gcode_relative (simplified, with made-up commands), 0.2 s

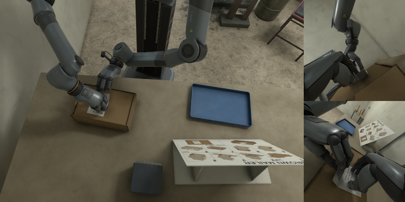R 559 -32 95, 0 -1 -100, 1 100 -1, 28, tips 17 23 124, 25 68 124, 6 69 124, -13 40 66. L 504 -43 107, 77 -1 -64, -64 -4 -77, 0, tips 16 -38 124, 24 -52 124, 6 -52 125, -14 -42 57. Base. Camera 839 282 921, -42 -11 -90, -34 94 5

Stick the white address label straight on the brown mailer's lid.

T1 G91 G1 X0.0 Y0.1 Z-2.1 A-0.1 B-0.2 C0.1 S30.8
T2 G91 G1 X-0.1 Y0.0 Z4.0
T2 M100 (thumb) -0.1 2.0 0.2
T2 M100 (index) 0.0 -1.4 0.2
T2 M100 (middle) 0.0 -1.3 0.0
